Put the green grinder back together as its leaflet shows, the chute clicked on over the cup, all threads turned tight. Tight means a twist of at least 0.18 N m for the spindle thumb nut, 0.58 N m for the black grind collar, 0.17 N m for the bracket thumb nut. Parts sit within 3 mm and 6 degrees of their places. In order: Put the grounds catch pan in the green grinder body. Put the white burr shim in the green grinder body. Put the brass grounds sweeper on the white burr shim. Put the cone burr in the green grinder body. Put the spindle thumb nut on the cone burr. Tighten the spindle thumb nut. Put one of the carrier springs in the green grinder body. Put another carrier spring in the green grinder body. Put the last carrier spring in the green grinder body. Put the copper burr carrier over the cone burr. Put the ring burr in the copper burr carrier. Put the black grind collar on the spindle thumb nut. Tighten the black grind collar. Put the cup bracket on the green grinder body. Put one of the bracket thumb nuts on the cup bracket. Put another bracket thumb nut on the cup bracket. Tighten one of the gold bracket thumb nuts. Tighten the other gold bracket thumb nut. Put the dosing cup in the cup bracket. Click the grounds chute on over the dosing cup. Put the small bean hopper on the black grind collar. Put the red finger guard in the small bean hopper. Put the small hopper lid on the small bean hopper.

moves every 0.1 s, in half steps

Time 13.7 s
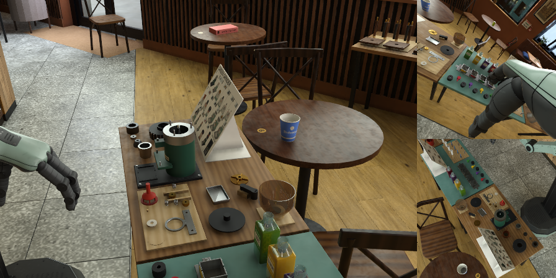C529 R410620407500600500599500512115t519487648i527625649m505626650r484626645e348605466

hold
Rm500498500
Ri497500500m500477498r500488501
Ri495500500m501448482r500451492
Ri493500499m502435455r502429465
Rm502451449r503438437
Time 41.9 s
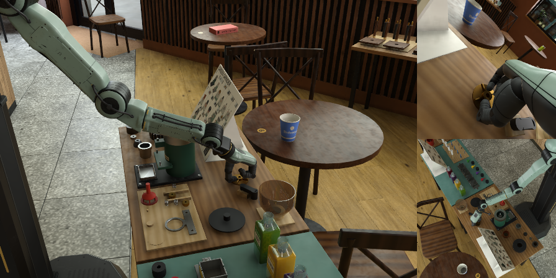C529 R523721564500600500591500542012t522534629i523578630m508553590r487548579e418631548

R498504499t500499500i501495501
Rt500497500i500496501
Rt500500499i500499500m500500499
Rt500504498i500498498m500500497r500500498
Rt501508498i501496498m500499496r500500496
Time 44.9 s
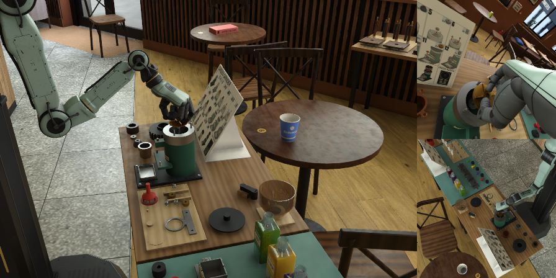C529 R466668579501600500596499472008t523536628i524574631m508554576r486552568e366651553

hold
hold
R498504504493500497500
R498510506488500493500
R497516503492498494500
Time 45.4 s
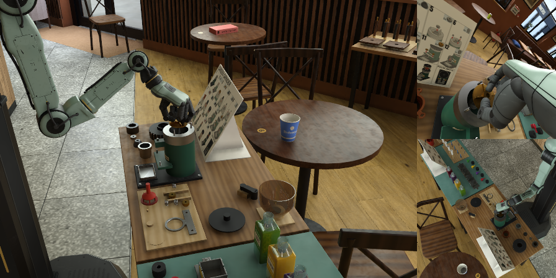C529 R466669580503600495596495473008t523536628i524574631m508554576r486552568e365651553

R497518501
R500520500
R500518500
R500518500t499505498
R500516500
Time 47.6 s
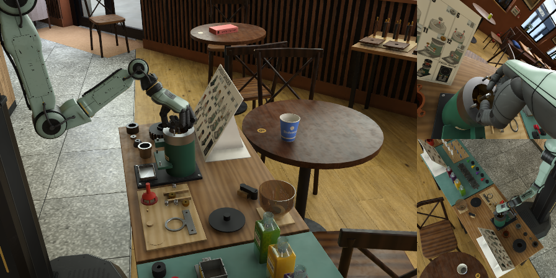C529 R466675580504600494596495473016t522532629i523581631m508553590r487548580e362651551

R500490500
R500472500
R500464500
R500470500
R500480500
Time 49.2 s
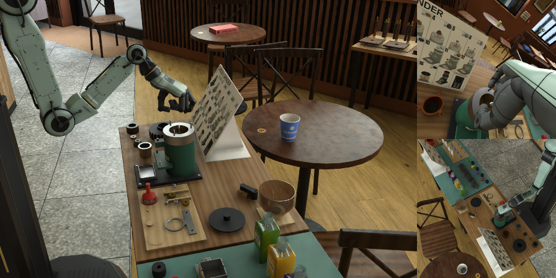C529 R464664591501600503599499483029t522522628i522590631m508553590r487548580e367650554

hold
hold
hold
B500500504
B500500513
B500500521
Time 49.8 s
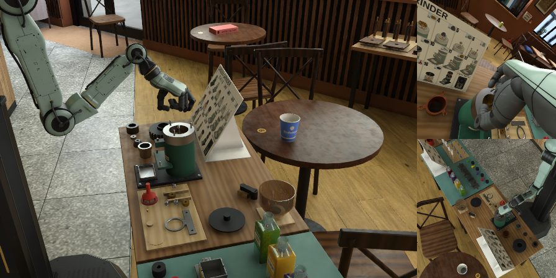C529 R463664594501600503599499486030t522522628i522590631m508553590r487548580e367650555

B500500521
B499500512
B492500505
B480500506
B466500510
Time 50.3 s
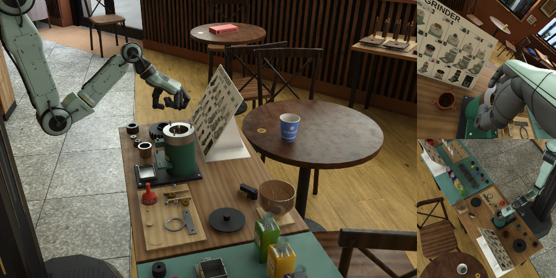C529 R456664598501600503600500490030t522522628i522590631m508553590r487548580e363650556

R492494498 B456499514
B452499516
B453499515
B458500512
B469500509
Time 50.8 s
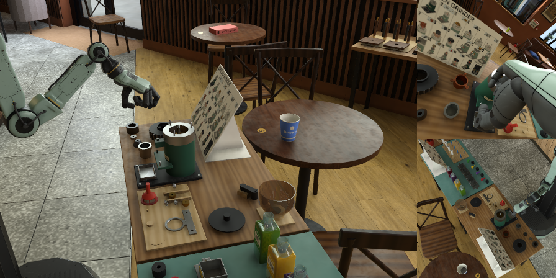C529 R428663599501600503600499495030t522522628i522590631m508553590r487548580e339650552

B483500507
hold
hold
hold
hold
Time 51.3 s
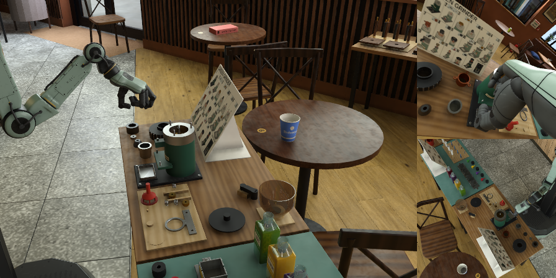C529 R426664600501600503600499496030t522522628i522590631m508553590r487548580e334650551

hold
hold
hold
hold
hold
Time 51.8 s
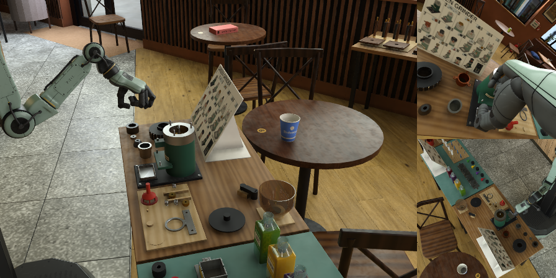C529 R426664600501600503600499496030t522522628i522590631m508553590r487548580e334650551

hold
R494514510502496501500
R492532526506492501500
R490558542511488502500
R485580554514484503500
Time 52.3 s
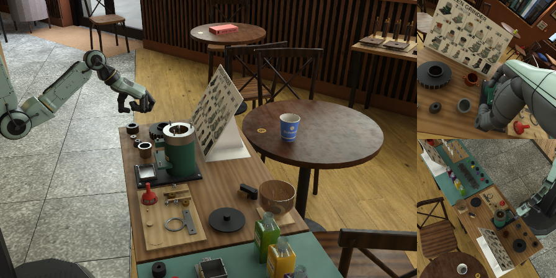C529 R424673607499600508600501503030t522522628i522590631m508553590r487548580e332651550

R480592562518480505500
R479598569519478504500
R479600569520480502500
R480598567521480500500
R481590561521482500500
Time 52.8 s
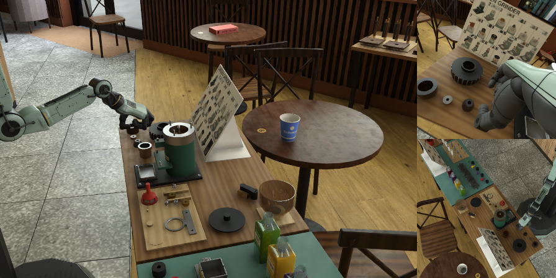C529 R418700626493597523597502523030t522522628i522590631m508553590r487548580e328651547

R485578551518486501500
R489558531512490500500
R496538511
R499518502
hold
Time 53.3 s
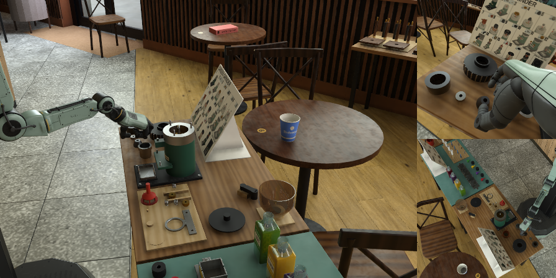C529 R416711632491595529596500529030t522522628i522590631m508553590r487548580e328651547

hold
hold
R503518499
R505538499501500498500
R504546500
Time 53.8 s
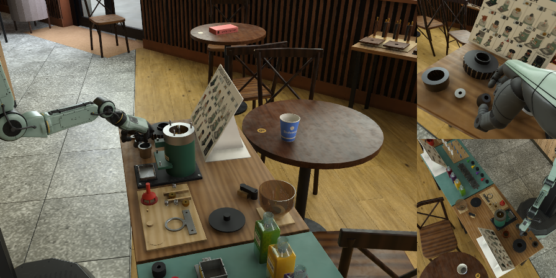C529 R417717632491595530596500529030t522522628i522590631m508553590r487548580e329651548

R502544501
R500534500
R500522500
hold
hold
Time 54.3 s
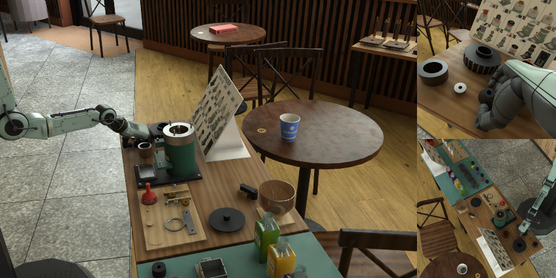C529 R417722632492595530596499529029t522522628i522589630m508553590r487548580e330651549

R498506499t500502500i500498500
Rt500505500i500495500
hold
Rt500505500i501495500
Rt499499501i500496501
Ri500496501
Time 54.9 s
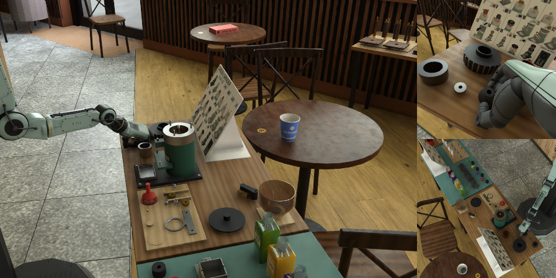C529 R417723632492595530596499529023t523526628i523582630m508553590r487548580e330651549

Ri500495500
Ri501495500
Rt500503500i501498499m500500499
Rt500509498i501493497m500500496r500500497
Rt501515496i502489494r500500496
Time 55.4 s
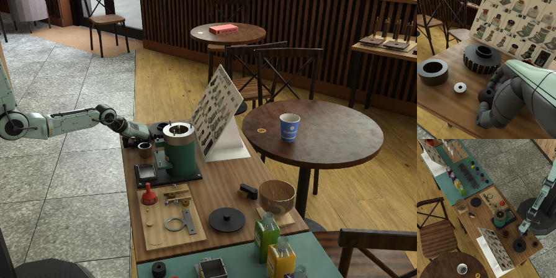C529 R417723632491595530596499529020t523527628i523580630m508553587r487548578e330651549

Rt500514496i502487494m500500496
R500502500t501515496i503484494m500500496r500500496
R500494500m500500496
R500480500m500500496r500500497
R501454498t500512495i502486494m500500496r500501497
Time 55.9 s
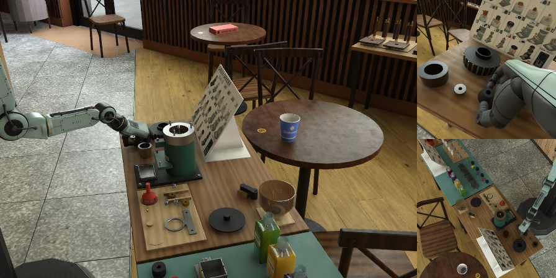C529 R417720632491595530596500529019t523528630i524580631m508553581r487548573e329651548

R507430492t500508497i501490496r500501497
R519412479500496500500t500506497i501491496m500500497r500501497
R533402466500492500500t500508496i501490495m500500497r500501497
R546400455499490502500t500510496i502488495m500501497
R553404448499488502500t500511495i502487494r500501498
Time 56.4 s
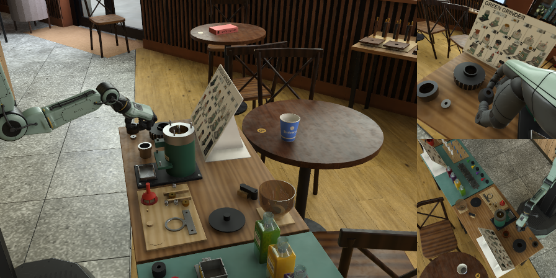C529 R425695624490595529594499534019t523529630i523581631m508553576r487550569e330651548

R556408442500486500500t500512495i503485494r500502499
R561414438500486500500t500514494i503484493
R566420434500486500500
R570428430498484499500
R576440424497482501500
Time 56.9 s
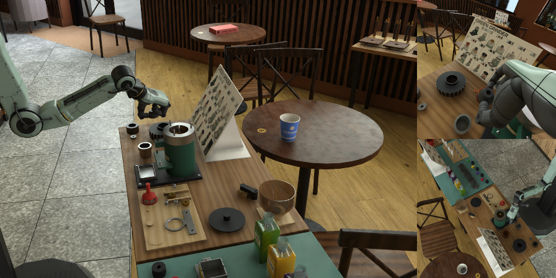C529 R442674606487595528588498547019t523529630i524581631m508554576r487552568e344649550

R579450419499482502500
R580462417500482500500
R580472417500482500500
R574484423500484500500
R562494436500488500500
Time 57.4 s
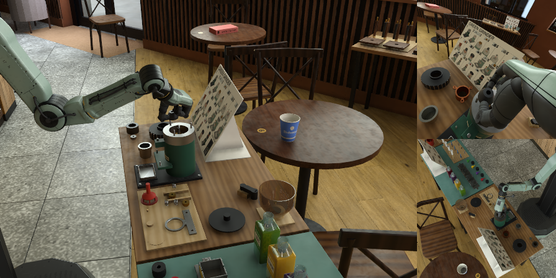C529 R463666584482595526579499561019t523529630i524581631m508554576r487552568e369641546

R536508461500494500500
R513518485498498499500
R501514498
hold
hold
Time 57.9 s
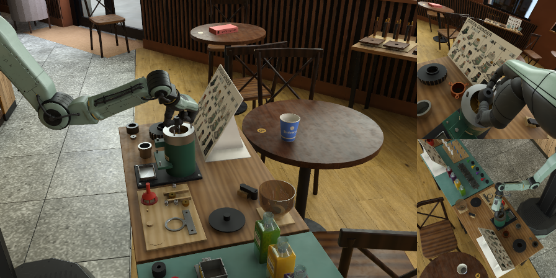C529 R466669580481595525578499563019t523529630i524581631m508554576r487552568e374639544

hold
R503504502497500505500
R503508502495498509500
R503512502496498507500
R502514501
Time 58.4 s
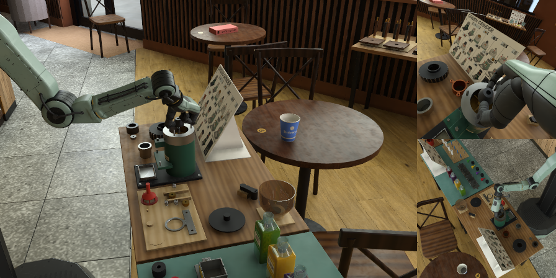C529 R467671581476595522577504563019t523529630i524581631m508554576r487552568e376637545

R500514500
R498516499
R498514499
R500512500
R500508500
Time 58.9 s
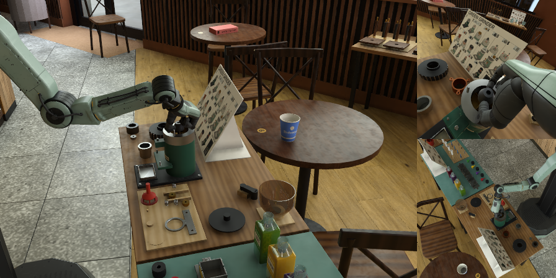C529 R467675580477595522577504563019t523529630i524581631m508554576r487552568e375638545

hold
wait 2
Rt501507497i501492497
Rt500499500i500499500
Ri500501500
hold
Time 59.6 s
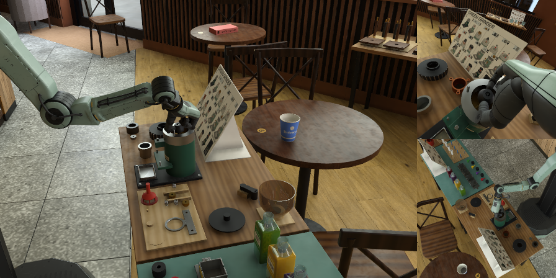C529 R467676580477595522577504563020t523528630i524581631m508554576r487552568e375638545

Rt500498500i500502500
Ri500502500
Rt499495500i499505500m500500501r500500501
Rt499495500i499507499m500500503r500498505
Rt500497499m500499511r500497508
Rt500500499i499503499m500499510r500497508
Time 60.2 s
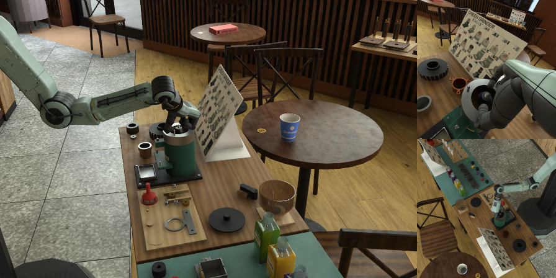C529 R466675580477595522577504563029t522522629i523588631m508552578r487550572e375638545

Rm500500510r500499506
Rm499504512r500499504
Rm499504512
R503504506m499505512r500500502
hold
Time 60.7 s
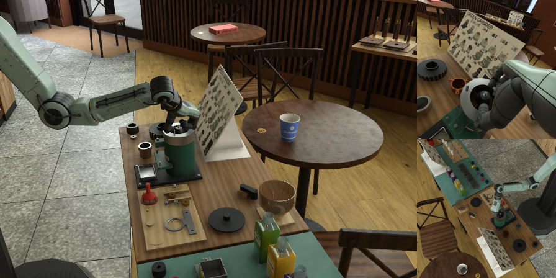C529 R467675579478595523578503562028t522523629i522589630m508552593r487548579e375638544

Rm500502505
R496496507m500503503
R496480507m499503501
R499468506m499502500
R499468502m500498495
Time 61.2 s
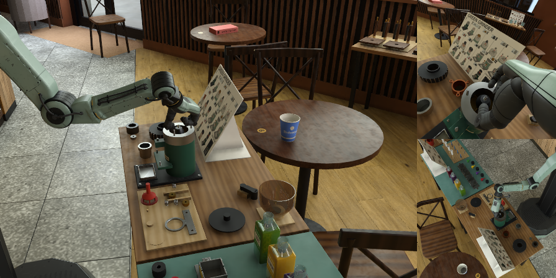C529 R467671581477595523577504563030t522523629i522589630m507556597r487549580e376637545

R498478499m501497494
Rm501497495
R501498498m500498496
hold
hold
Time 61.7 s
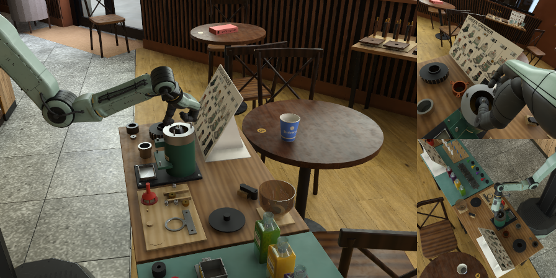C529 R467668580477595522577504563028t522523629i522589630m508553590r487549580e377637545

Rt500500501i500501502
Rt500495509i498508511
Rt501482518i497522518
Rt501471518i498529515
Rt499471510i500522507
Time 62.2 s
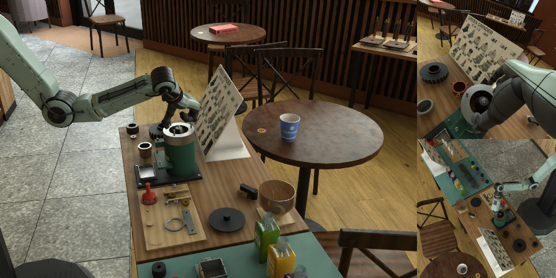C529 R467668580477595522577504563064t523501648i519616649m508552590r487549580e377637545

Rt498480502
Rt497491499i501506499
hold
hold
Ri500501500
R497500505t499502501i499491502
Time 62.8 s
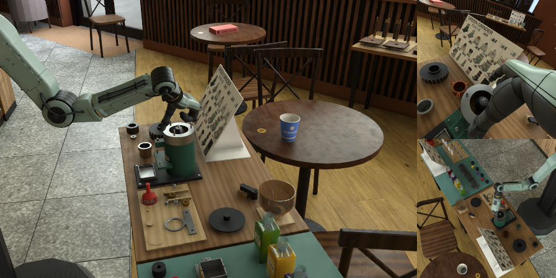C529 R467668580477595522577504563082t520487648i520625648m508552590r487549580e377637545

R490500522498500499500t499505501i499487502
R481502542498500496500t500509501i500485501
R466510568494500494500t500511501i500488500
R453518590492502493500t500510500i500490500
R442524601491502492500t500507499i500490500
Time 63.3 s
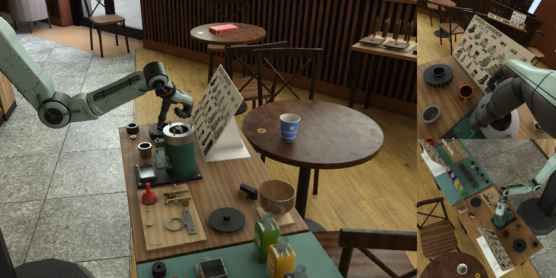C529 R460670595480596518578504563060t520500650i519606650m508552590r487549580e369641551

R437530602491500492500t500504498i500489500
R432536599492500491500t500506500i500489500
R427540594492502491500t500509500i500489500
R426544589492502491500t500511500i500495500
R423548585493502492500t500511500i500495500
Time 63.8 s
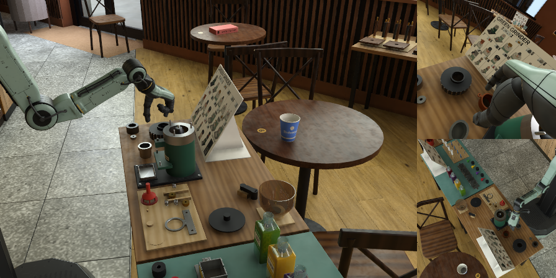C529 R441680621489599509579503561042t520510649i520590650m508552590r487549580e352646558

R420554579492500493500t500511500i500496500
R419558573492500493500t500511500
R417562568493502492500t500501500i500498500
R417564561493502492500t501506499i501491499m500500498r500500498
R423560553494500494500t500499500i500499500m500501500r500499500
